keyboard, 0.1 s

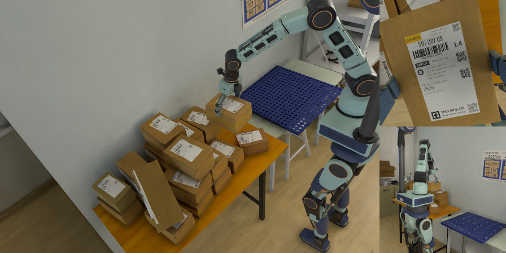R 31 942 1095, -14 98 12, 69 1 73, 133. Base. Camera 2027, -11 68 72, 99 16 0

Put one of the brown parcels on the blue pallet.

> d12 f8 w19 x5
